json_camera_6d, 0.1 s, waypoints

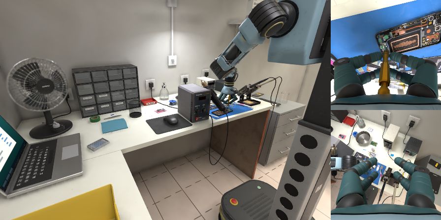R 575 -438 1136, -49 57 66, 62 -31 72, 35, tips 19 -26 131, 19 26 131, -19 26 131, -19 -26 131. L 427 -39 1175, 2 92 39, -97 12 -23, 11, tips 19 14 109, 19 -14 109, -19 -9 108, -19 9 107. Base. Camera 1214, -2 -92 -39
{"right": {"position": [0.575, -0.438, 1.136], "rotation": [-0.616, -0.763, 0.195, 0.616, -0.312, 0.723], "gripper": 0.035, "thumb": [0.019, -0.026, 0.131], "index": [0.019, 0.026, 0.131], "middle": [-0.019, 0.026, 0.131], "ring": [-0.019, -0.026, 0.131]}, "left": {"position": [0.427, -0.039, 1.175], "rotation": [0.260, 0.368, -0.893, -0.965, 0.115, -0.234], "gripper": 0.011, "thumb": [0.019, 0.014, 0.109], "index": [0.019, -0.014, 0.109], "middle": [-0.019, -0.009, 0.108], "ring": [-0.019, 0.009, 0.107]}, "base": [0.000, 0.000, 0.000]}

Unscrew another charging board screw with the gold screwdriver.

{"right": {"position": [0.575, -0.439, 1.137], "rotation": [-0.615, -0.764, 0.194, 0.616, -0.312, 0.724], "gripper": 0.034, "thumb": [0.019, -0.025, 0.131], "index": [0.019, 0.026, 0.131], "middle": [-0.019, 0.026, 0.131], "ring": [-0.019, -0.027, 0.131]}, "left": {"position": [0.437, -0.037, 1.175], "rotation": [-0.291, 0.373, -0.881, -0.957, -0.098, 0.275], "gripper": 0.014, "thumb": [0.019, 0.015, 0.109], "index": [0.019, -0.015, 0.109], "middle": [-0.019, -0.013, 0.109], "ring": [-0.019, 0.013, 0.108]}, "base": [0.000, 0.000, 0.000]}
